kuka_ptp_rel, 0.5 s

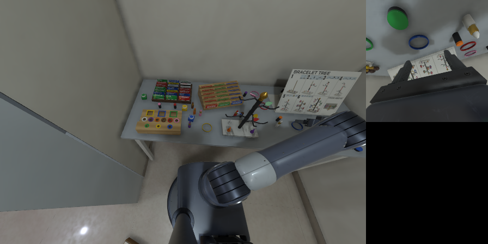R joints 70 72 43 43 50 101, 413 -629 89, 62 -16 -77, 25 97 0, 86. Torso joints 510. Base. Camera 10 150 742, 54 -1 -84, -1 -100 0

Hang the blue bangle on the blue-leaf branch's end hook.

PTP_REL {A1 -1.22, A2 6.87, A3 -12.04, A4 -3.41, A5 2.06, A6 6.93}
